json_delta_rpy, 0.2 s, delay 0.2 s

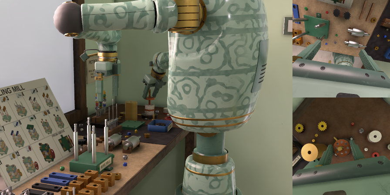R 420 -479 112, 41 -27 -87, -53 -85 1, 48. L 346 118 220, 1 1 -100, 2 -100 -1, 110. Base. Camera -319 1424 491, 36 -91 -19, -93 -37 1

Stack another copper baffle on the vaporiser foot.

{"right": {"position": {"x": -0.6, "y": 0.1, "z": -4.3}, "rotation": {"roll": -0.4, "pitch": 0.0, "yaw": 0.5}, "grip": 0.62}}
